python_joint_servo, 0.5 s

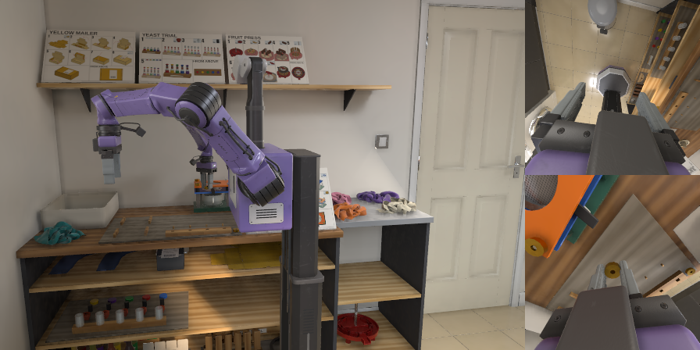R joints 135 18 -80 106 69 -69 40, 188 -651 1015, 0 0 -100, -77 63 0, 28. L joints 145 19 51 84 -5 -104 77, 499 97 1207, 0 0 -100, 0 -100 0, 94. Torso joints 780. Base. Camera 273 1319 1417, -18 -97 -17, -98 18 0
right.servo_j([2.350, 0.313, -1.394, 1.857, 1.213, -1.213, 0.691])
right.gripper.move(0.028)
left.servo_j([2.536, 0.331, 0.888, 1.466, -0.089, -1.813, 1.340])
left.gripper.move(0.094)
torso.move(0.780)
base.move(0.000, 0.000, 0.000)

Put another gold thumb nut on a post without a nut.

right.servo_j([2.524, 0.610, -1.628, 1.479, 1.106, -1.401, 0.331])
right.gripper.move(0.000)
left.servo_j([2.537, 0.330, 0.887, 1.463, -0.087, -1.817, 1.340])
torso.move(0.779)
